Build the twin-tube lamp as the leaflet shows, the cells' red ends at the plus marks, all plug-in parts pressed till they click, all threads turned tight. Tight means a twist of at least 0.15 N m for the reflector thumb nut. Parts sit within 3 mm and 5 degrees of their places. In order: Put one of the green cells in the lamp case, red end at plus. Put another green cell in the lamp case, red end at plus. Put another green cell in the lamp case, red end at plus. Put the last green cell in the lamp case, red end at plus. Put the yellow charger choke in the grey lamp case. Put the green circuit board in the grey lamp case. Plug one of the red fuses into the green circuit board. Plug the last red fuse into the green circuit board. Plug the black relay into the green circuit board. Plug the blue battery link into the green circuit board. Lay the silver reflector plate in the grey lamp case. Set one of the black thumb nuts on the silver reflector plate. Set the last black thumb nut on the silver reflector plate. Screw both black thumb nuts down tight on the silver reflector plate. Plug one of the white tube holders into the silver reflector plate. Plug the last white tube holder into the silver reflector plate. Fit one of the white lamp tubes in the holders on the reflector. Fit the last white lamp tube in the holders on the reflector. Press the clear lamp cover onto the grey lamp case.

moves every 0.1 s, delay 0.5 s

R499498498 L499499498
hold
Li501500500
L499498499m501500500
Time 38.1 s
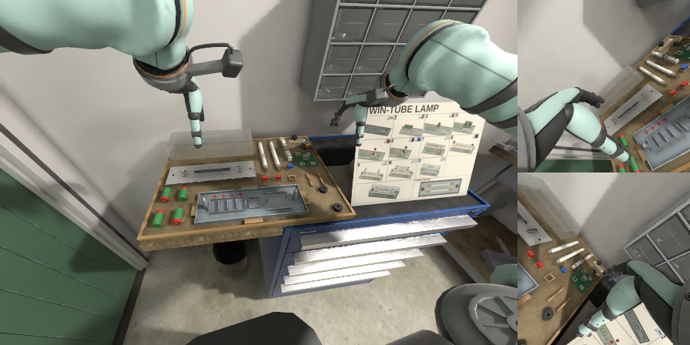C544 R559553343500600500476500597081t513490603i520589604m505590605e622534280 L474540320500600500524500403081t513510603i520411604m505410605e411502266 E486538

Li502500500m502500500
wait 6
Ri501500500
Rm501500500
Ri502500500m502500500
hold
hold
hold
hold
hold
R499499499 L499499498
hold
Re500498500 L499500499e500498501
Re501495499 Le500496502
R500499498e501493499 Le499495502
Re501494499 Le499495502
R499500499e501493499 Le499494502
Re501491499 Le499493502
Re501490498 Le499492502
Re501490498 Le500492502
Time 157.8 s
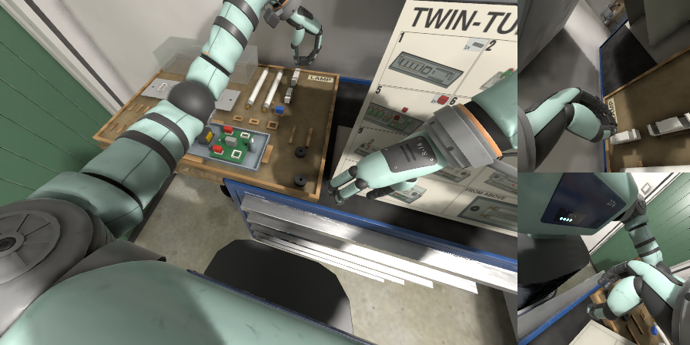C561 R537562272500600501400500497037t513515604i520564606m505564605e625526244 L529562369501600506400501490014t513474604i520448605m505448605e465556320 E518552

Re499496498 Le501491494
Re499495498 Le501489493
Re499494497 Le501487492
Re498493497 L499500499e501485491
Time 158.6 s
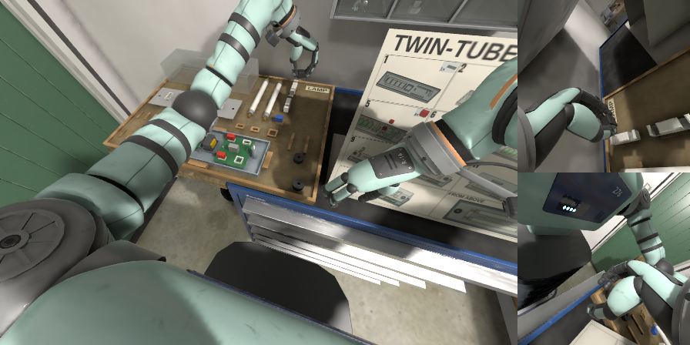C559 R539570276500600500400500497037t513515604i520564606m505564605e626531246 L531571373501600506400501490014t513474604i520448605m505448605e466558320 E518552

Re498493497 L499499499e502482493
R499498499e498493497 Le503482493
Re498493497 Le503482493
Re498493497 L498498498e503482494
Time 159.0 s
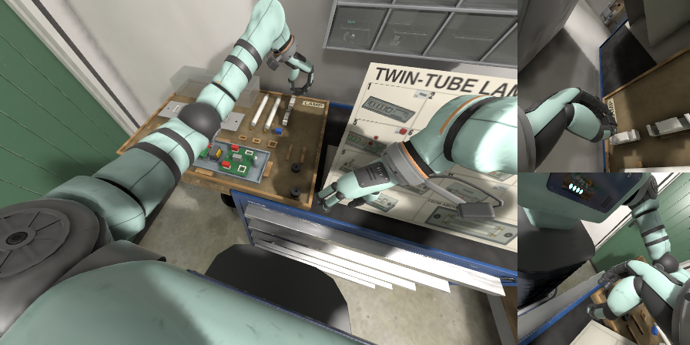C557 R540581280500600500400500497037t513515604i520564606m505564605e627537248 L532581377501600506400501490014t513474604i520448605m505448605e468562320 E518552

Re498493498 Le503483495
Re498495498 Le503485496
Re498496499 Le503488497
R499498499 L499497499
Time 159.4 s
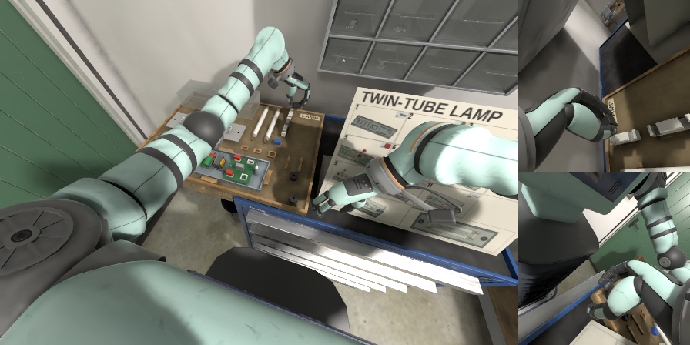C556 R541590283500600500400500497037t513515604i520564606m505564605e627543250 L534591380501600506400501490014t513474604i520448605m505448605e469564321 E518552

Re499498500 Le502493499
hold
hold
hold
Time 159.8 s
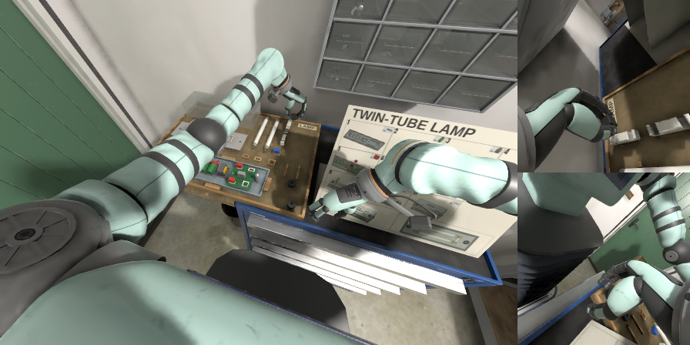C554 R542599286500600500400500497037t513515604i520564606m505564605e627549251 L534599383501600506400501490014t513474604i520448605m505448605e471567321 E518552

hold
hold
hold
Le498495502
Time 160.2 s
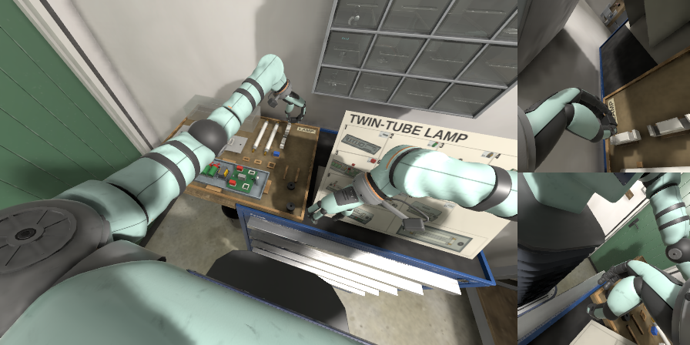C554 R542601286500600500400500497037t513515604i520564606m505564605e627550252 L535601383501600506400501490014t513474604i520448605m505448605e471567321 E518552

Le493491505
R499498499 Le491489506
Li498509497m500508497e491488506
Le492487506
Le494486505
